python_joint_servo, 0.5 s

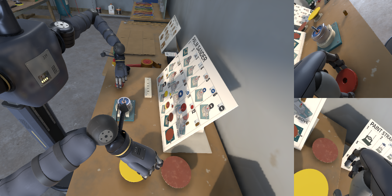R joints 71 50 -62 103 54 -80 48, 602 -239 152, 0 0 -100, 100 0 0, 38, tips 15 11 114, 15 84 115, 6 43 74, -10 40 66, -21 39 59. L joints 75 94 -101 130 103 -40 -49, 325 288 23, 0 0 -100, -34 94 0, 51, tips 15 -10 124, 24 -76 125, 6 -77 125, -10 -40 62, -21 -39 56. Torso joints 684. Base. Camera 624 -430 656, -10 70 -70, 98 20 6
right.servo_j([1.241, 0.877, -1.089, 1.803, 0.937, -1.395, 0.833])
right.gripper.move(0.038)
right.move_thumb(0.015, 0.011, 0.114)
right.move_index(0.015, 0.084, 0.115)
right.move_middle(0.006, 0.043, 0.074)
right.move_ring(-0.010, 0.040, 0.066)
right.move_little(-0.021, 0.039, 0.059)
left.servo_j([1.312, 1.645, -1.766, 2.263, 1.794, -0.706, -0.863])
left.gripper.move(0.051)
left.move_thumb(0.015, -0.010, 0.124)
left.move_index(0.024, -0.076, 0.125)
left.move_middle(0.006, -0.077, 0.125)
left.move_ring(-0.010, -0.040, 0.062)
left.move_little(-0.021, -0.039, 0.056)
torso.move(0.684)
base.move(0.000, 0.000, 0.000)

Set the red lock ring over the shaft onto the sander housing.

right.move_index(0.015, 0.083, 0.115)
right.move_middle(0.006, 0.044, 0.073)
left.servo_j([1.387, 1.480, -1.616, 2.249, 1.545, -0.777, -0.219])
left.gripper.move(0.036)
left.move_thumb(0.016, -0.031, 0.121)
left.move_index(0.023, -0.064, 0.123)
left.move_middle(0.006, -0.065, 0.122)
left.move_ring(-0.010, -0.041, 0.057)
left.move_little(-0.021, -0.040, 0.052)
